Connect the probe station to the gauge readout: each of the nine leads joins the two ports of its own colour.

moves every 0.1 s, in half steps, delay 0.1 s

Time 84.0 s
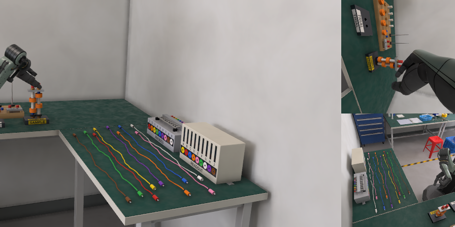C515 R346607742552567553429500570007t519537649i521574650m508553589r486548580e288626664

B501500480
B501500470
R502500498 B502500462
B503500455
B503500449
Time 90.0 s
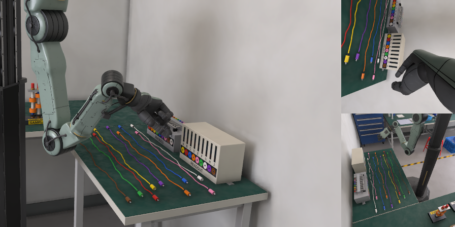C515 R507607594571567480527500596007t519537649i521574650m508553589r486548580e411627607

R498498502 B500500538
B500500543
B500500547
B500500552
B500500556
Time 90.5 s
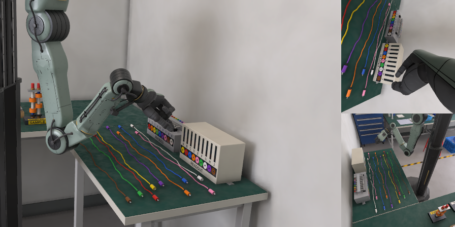C515 R509607614574567491512500599007t519537649i521574650m508553589r486548580e412627612

B500500559
R500500502 B500500561
B501500564
B501500567
B500500568
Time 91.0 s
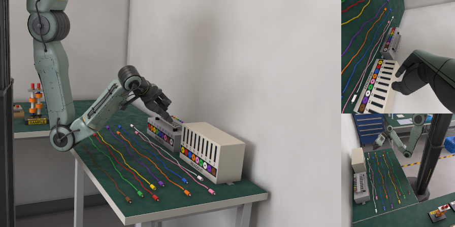C515 R507607645574567508489500599007t519537649i521574650m508553589r486548580e413627621

B500500568
B500500568
B500500567
R500500500 B500500566
B500500565
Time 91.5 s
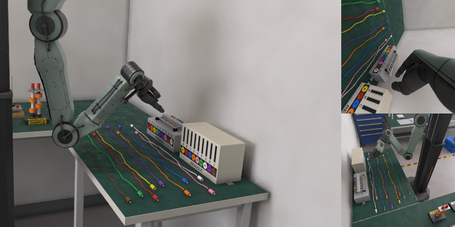C515 R495607678569567527464500593007t519537649i521574650m508553589r486548580e411627630

B500500563
B500500560
B500500557
B500500553
B500500549
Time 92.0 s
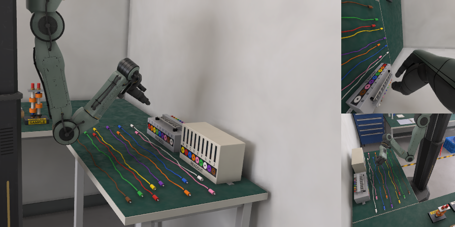C515 R478607705561567542443500582007t519537649i521574650m508553589r486548580e408627638

B500500544
R500500498 B500500539
B500500534
B500500529
B500500523
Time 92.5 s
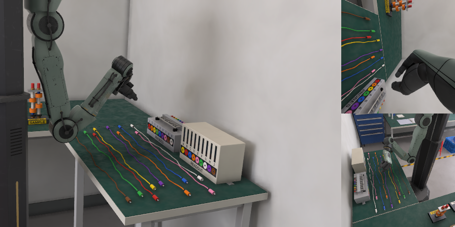C515 R462607720553567552430500571007t519537649i521574650m508553589r486548580e404627643

B500500517
R502500498 B501500510
B501500504
hold
hold
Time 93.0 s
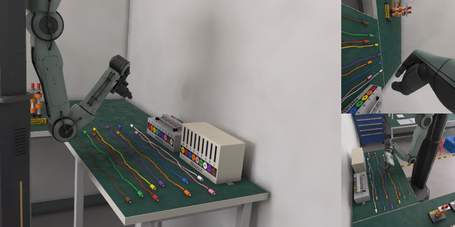C515 R457607725550567555426500567007t519537649i521574650m508553589r486548580e403627645

hold
R501510516502494500500t500499500i499502501
R504524537502488498500t500497500i499504501
R504538558505482497500
R506546572507478497500i500502500
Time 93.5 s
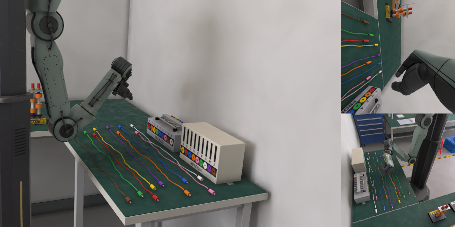C515 R457609729548566558423500564009t519536649i521576651m508553589r486548580e403626646

R506554586509472497500
R508560595509468497500
R510562595508470499500
R509558591508472499500
R508554585508472499500
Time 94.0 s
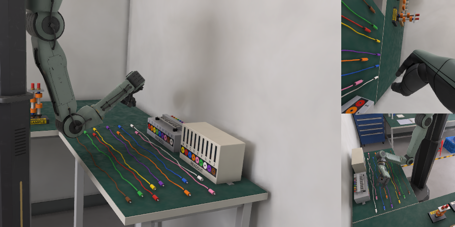C515 R459624753532561572409498542012t519535649i521578650m508553589r486548580e410624654

R507548578508474499500
R506546572508476499500
R507546566508480499500
R506548558506482501500
R505550552504484501500
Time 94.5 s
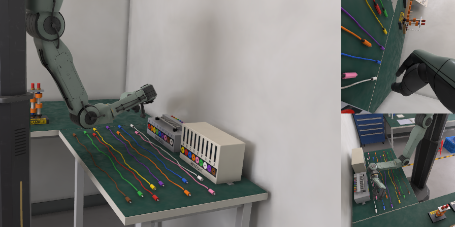C515 R460638775514555582402496519012t519535649i521578650m508553589r486548580e421617667

R505552539502488498500
R504552527502492500500
R502544513502496500500
R499530504
R498516500
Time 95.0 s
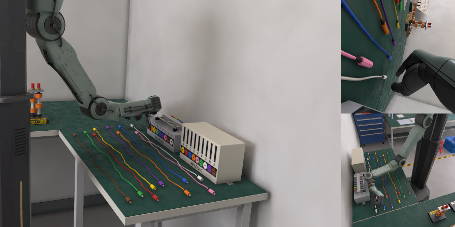C515 R461652785505553585401495509012t519535649i521578650m508553589r486548580e429610676

hold
hold
hold
R500514500
R500528500
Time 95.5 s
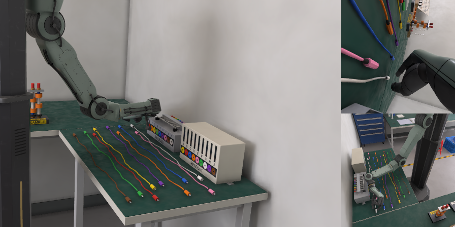C515 R461654785505553585401495509012t519535649i521578650m508553589r486548580e429610676

R500530500
R500526500
R500520500
R500514500
hold
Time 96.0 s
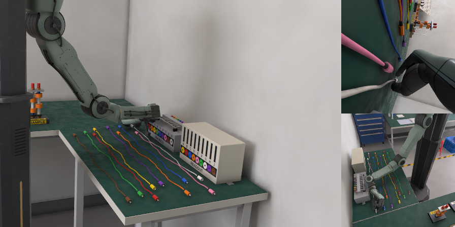C515 R461661785505553585401495509011t518535649i521578650m508553589r486548580e430609677

R500504500
Rt502500500
hold
Rt502503500i500497500
Rt502505500i501494500
Ri501493500
Rt501506500i501492499
Rt501505500i501493499
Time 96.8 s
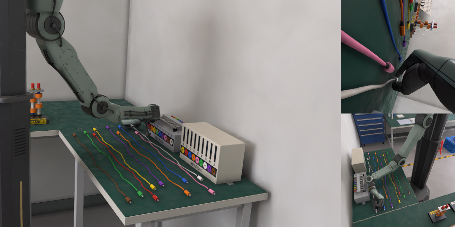C515 R461661785505552585401495509006t518538649i521575651m508553589r486548580e430609677

Rt501505500
Rt501504499i501492498
Rt502509497i502486496m500499497r500500497
Rt502514495i503480493m500500496r500500496
Rt502514495m500500496
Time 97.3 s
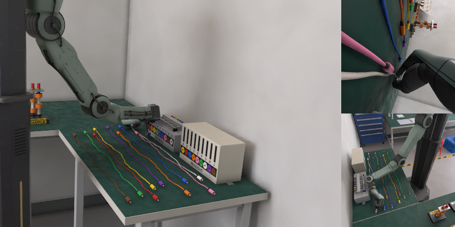C515 R461661785505552585401495509000t519544648i521571651m508552588r486548578e430609677

R500502498t502514495i503481493m500500496r500500497
R500486498m500500496r500500497
R503466496i503482494m500500496r500500497
R508448487499498496500t502509497i502488496m500500496r500501497
R513440474497496491500t501505499i501492498m500500496r500501497
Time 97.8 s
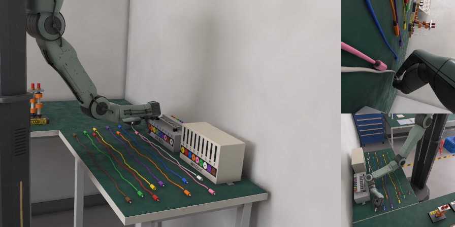C515 R461656784505553585400496509000t519544648i521569650m508553581r487548573e429610677

R524436453494496485500t501506498i501491497r500501497
R535434439494494479500t501509498i502489497m500501497r500501497
R542436432494492477500t502511497i502488496
R543444436494492477500t502512496i503486495m500501498r500501498
R550460448495494481500t502514495i503485494r500502499
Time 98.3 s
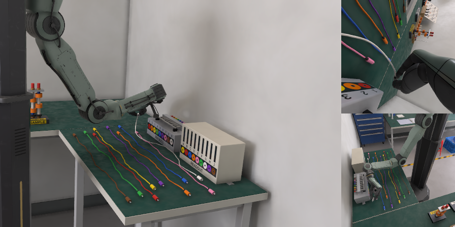C515 R470639769511556582401514503000t519543648i522569651m508554577r486550568e428613670

R555476461496496485500t502515495i503483494
R551492476496498489500
R539506486497498491500t501512497i501486495
R524514492t501511497i501487495
R511518496t501506499i500492498
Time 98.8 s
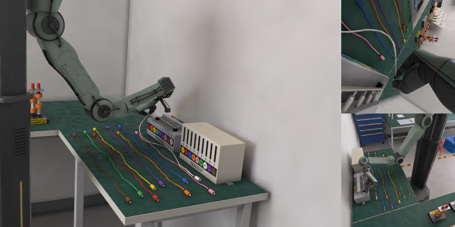C515 R483635761515556581403526500000t519543648i522569651m508554576r486552568e434611669

R504512499
hold
Rt501506498i501493497
Rt501504499i501494498m500499502r500499501
Rt501503499i501496498m500499503r500498503
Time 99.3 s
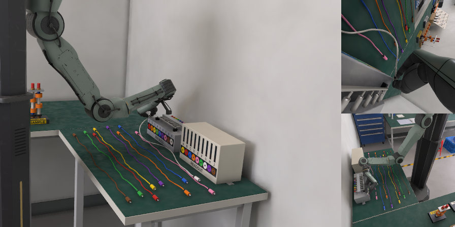C515 R484637761515557581403526500000t519542648i521569651m508554576r486552568e435610669

Rt501505499i501494498m500499504
R498500502t501506498i501493498m500500501
Rt501507498i501492498m500500499r500501499
Rr500501498
Ri501491497m500501498
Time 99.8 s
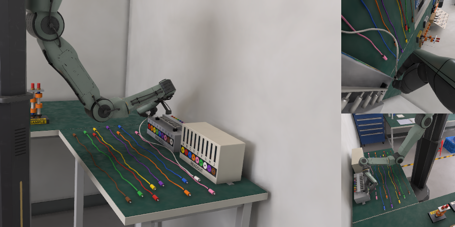C515 R483638761515557581403526500000t520543648i521569651m508553578r486551570e435610669

Rt500507498
hold
R502504500t500505499i501494498
R502510500t500503499i501495498m500499501r500500501
R504512501i501496499m500499503r500499502
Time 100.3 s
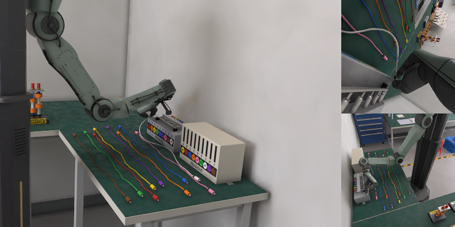C515 R483638761515557581403526500000t519542649i521569650m508554577r486551568e435610669

R504512499m500499504r500499503
R502510498r500499503
R500508500m500500502
hold
R502506500
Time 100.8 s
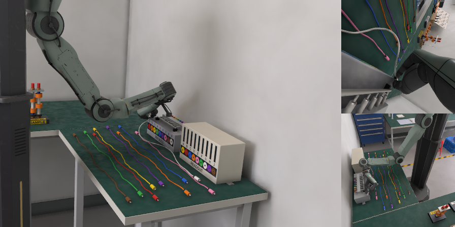C515 R484640761515556581403526500000t518542648i522569651m508553581r487550572e435610669

hold
hold
R498504502t503504500i500496499m500500501r500500501
Rt503503500
hold
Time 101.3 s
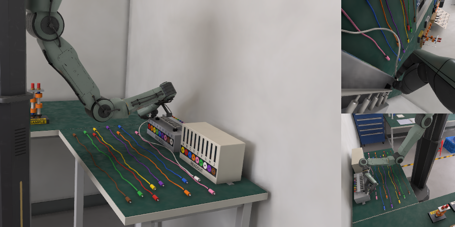C515 R484640761515556581403526500001t518541649i522569650m508553582r487550573e435610669

hold
hold
R500504500m500499501
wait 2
R498496502t503508498i501495499r500499501
R492488499t504518494i503485495
